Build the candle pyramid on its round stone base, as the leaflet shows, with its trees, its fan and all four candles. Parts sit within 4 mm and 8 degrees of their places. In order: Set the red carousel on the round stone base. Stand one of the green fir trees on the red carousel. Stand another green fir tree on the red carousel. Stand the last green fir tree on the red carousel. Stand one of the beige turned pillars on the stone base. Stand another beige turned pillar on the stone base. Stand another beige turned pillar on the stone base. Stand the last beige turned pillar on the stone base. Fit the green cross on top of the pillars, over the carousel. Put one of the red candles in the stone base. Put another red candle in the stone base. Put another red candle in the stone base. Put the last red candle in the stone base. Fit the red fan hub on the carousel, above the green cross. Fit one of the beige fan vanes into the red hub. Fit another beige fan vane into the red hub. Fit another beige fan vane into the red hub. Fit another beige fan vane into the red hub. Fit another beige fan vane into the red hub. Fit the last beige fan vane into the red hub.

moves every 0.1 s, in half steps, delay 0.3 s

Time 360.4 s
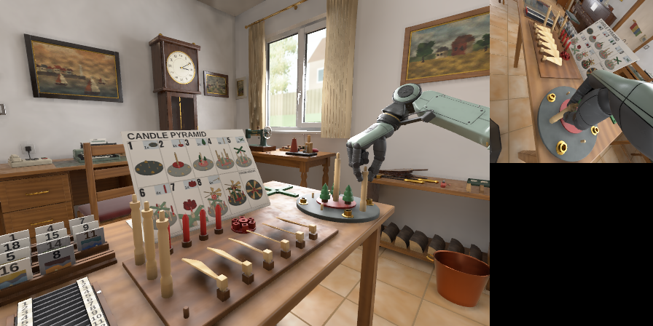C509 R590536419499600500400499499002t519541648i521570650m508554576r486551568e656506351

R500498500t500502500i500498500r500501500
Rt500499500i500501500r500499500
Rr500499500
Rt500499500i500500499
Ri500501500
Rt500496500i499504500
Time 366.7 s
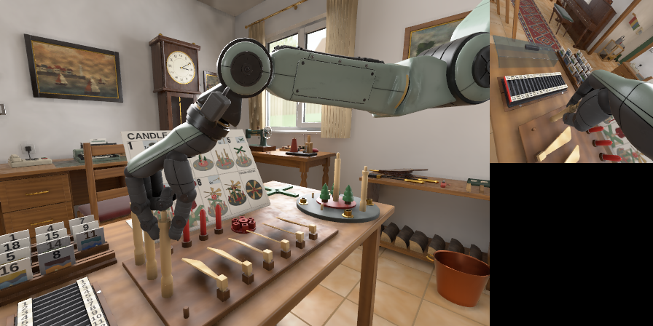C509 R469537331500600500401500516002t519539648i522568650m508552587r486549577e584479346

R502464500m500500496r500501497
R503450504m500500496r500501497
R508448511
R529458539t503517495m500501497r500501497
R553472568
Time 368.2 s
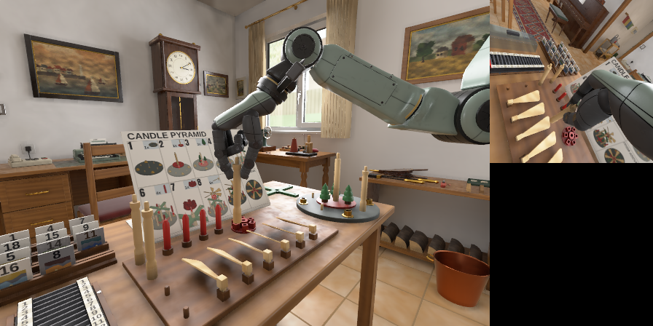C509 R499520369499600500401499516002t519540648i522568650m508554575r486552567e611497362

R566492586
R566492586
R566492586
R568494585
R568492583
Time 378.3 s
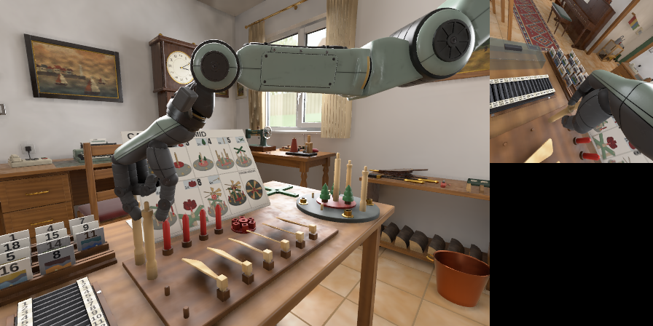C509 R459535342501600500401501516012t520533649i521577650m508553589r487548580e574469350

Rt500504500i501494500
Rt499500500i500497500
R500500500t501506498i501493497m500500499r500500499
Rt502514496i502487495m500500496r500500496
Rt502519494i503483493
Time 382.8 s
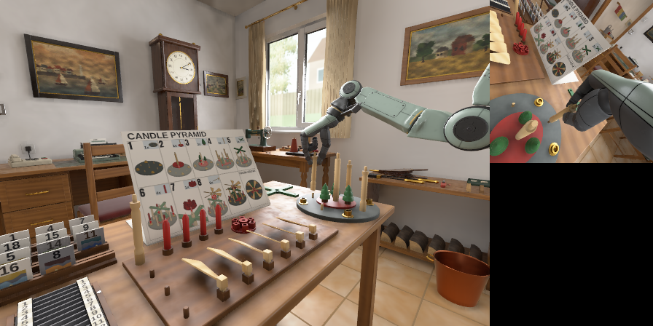C509 R562529452500600500401500516003t520539648i523568650m508554576r486551567e636501384

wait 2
R498502500
R498506502500500498500t505518495
R500508502498500498500
R500508502
R500510500
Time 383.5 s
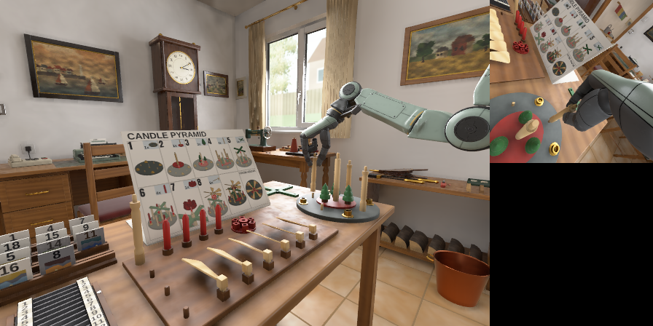C509 R561530452500600500401500516003t520539648i523568650m508554576r486551567e636501384

R500510500
R500514500
R500500500
Rt502518494
hold
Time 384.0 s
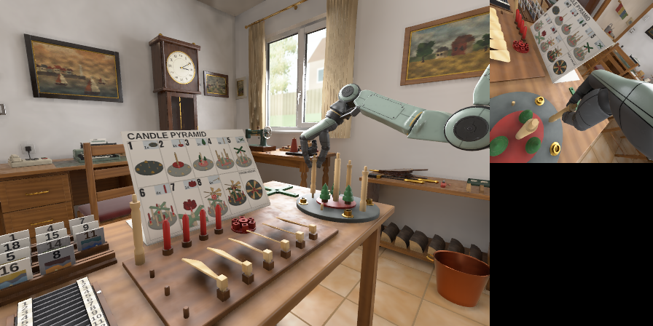C509 R561532452501600499401501516002t522539649i523568650m508554576r486551567e636501384

hold
hold
hold
R500494500
R500490500
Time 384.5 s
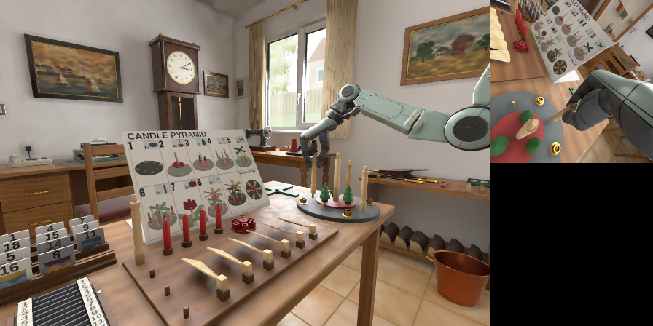C509 R561531452501600499401501516002t521539648i523568650m508554576r486551567e636501384

R500492500
hold
hold
hold
hold
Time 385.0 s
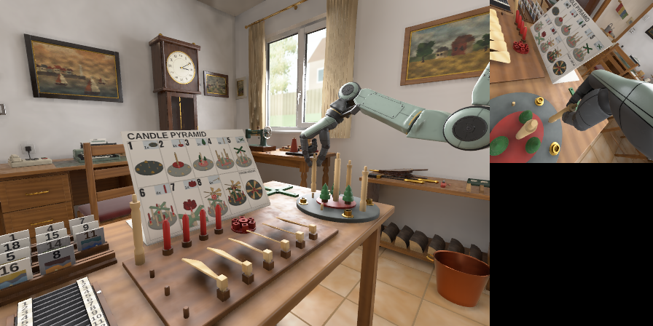C509 R561530452501600499401501516002t521539648i523568650m508554576r486551567e636501385

R500500500
R498504502
R499508504
R500510502
R500510500
R500510500
R500510500
R500510500
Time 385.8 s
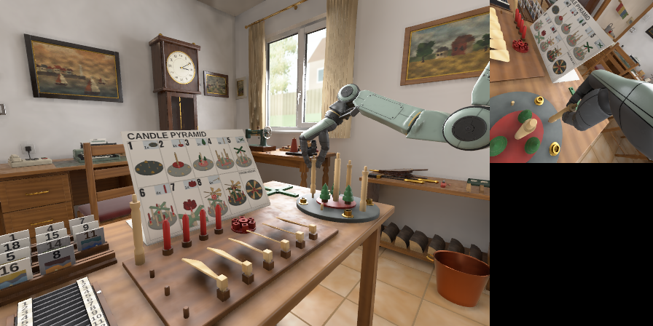C509 R561532453501600499401501516002t521539648i523568650m508554576r486551567e636501385

R500510500t501517495
R502510498
R502510498
R500510500
R500510500
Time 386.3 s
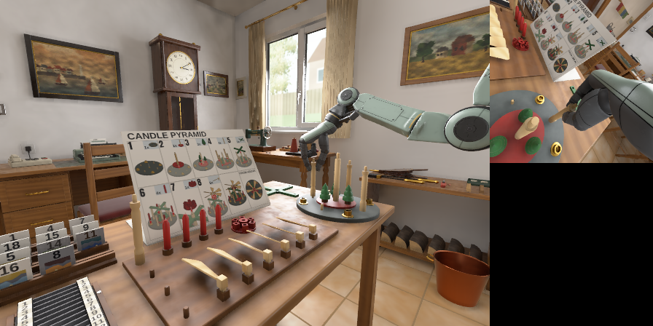C509 R561535453501600499401501516002t521539649i523568650m508554576r486551567e636501384

R500508500
R500508500
hold
hold
R500500500
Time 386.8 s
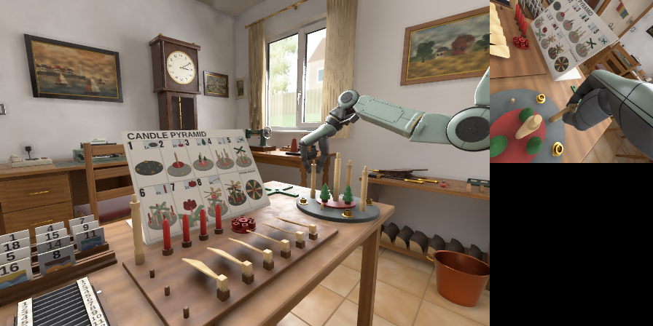C509 R561536453501600499401501516002t521539649i523568650m508554576r486551567e636501384

hold
hold
hold
R500502500
hold
Rt501509497i501492497
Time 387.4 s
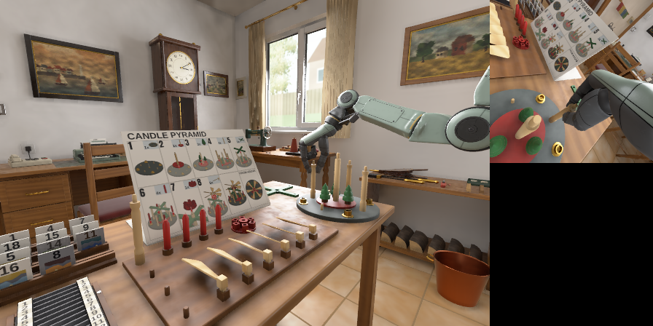C509 R561536453501600499401501516002t520539649i523568650m508554576r486551567e636501384

R500500500t500499500i500499500
Ri500501500
hold
Rt501500500i500501500
Rt500499500i500501500
Rt500495500i499505500m500500501r500500501
R500494500t499498500i499504500m500500502r500499503
R500478500t500497500i499506500m500499506r500498505
R500462500t500495500i499507500m500500505r500498507
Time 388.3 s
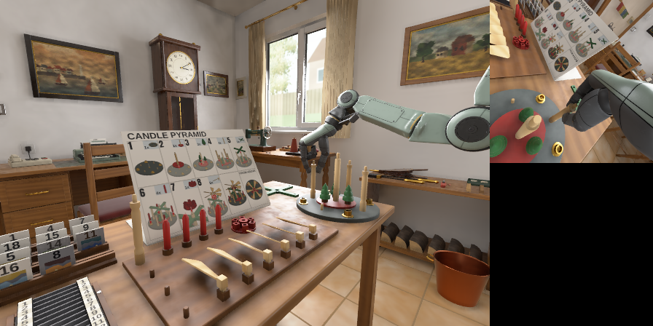C509 R561536453501600499401501516006t521537649i523570650m508554576r486551567e636501384

R502446500t499492500i498510500m500501505r500499507
R495438495m500501505r500499506
R469444475t500498500m500500503
R444456451m500500503r500500502
R429470436m500500502
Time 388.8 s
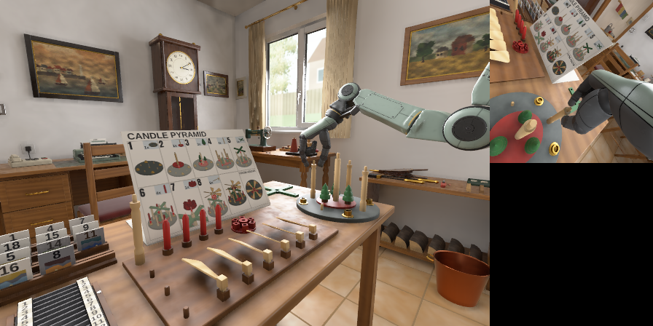C509 R561529453501600499401501516018t520530649i521581650m508554582r487549575e635501385

R422478429m500500502r500500501
R420484427m500500502
R420484427
R422486427500500502500m500499502
R422486427
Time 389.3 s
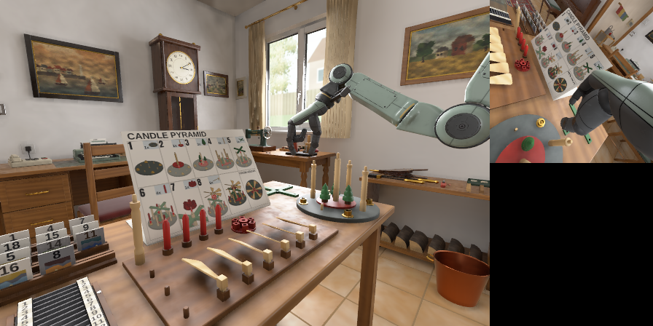C509 R546518440501600499401501516023t520528649i520585650m508554587r487549579e628499384

R420484427
R420484427
R422486429
R422486429
R420484427
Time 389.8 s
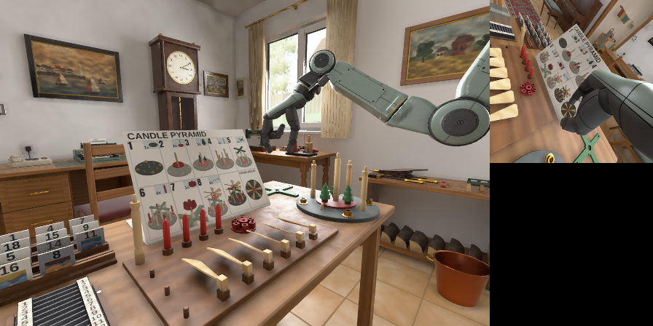C509 R524514420501600500401501516022t520528649i520585650m508553589r487548580e618497380

R422484427
R422484427
R422484429
R422484429
R420484427
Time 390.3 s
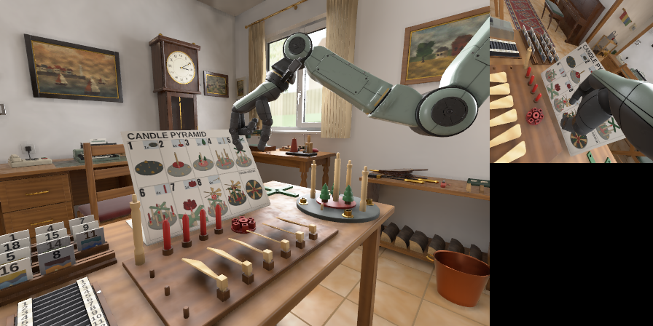C509 R501510400501600500401501516022t520528649i520585650m508553589r487548580e603492375

R420484427
R422486427
R422486429
R420484429
R420484429501498504500
